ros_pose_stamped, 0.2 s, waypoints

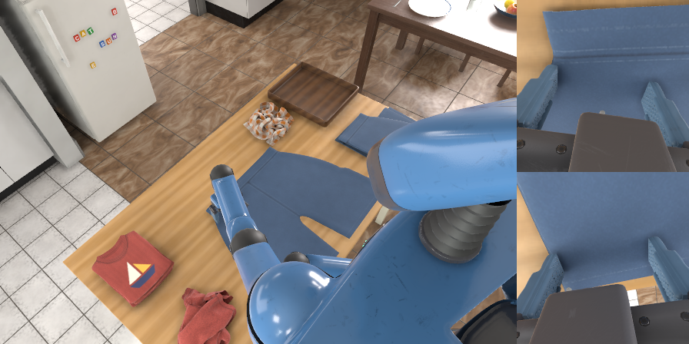R 262 52 16, 0 -1 -100, 26 -97 0, 94. L 642 74 17, 0 0 -100, 10 -99 0, 94. Base. Camera -35 335 1213, 52 -30 -80, -54 -84 -2
right_pose: {position: {x: 0.2616, y: 0.0515, z: 0.0161}, orientation: {x: 0.991, y: 0.130, z: -0.002, w: 0.003}}
right_gripper: {position: 0.0940}
left_pose: {position: {x: 0.6415, y: 0.0740, z: 0.0173}, orientation: {x: -0.999, y: -0.052, z: 0.000, w: 0.001}}
left_gripper: {position: 0.0937}
base: {forward: 0.0000, left: 0.0000, turn_left: 0.000}

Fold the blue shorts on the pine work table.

right_pose: {position: {x: 0.2622, y: 0.0484, z: 0.0118}, orientation: {x: 0.992, y: 0.129, z: -0.002, w: 0.002}}
right_gripper: {position: 0.0880}
left_pose: {position: {x: 0.6420, y: 0.0710, z: 0.0167}, orientation: {x: -0.999, y: -0.052, z: -0.001, w: 0.001}}
left_gripper: {position: 0.0877}
base: {forward: 0.0000, left: 0.0001, turn_left: 0.000}
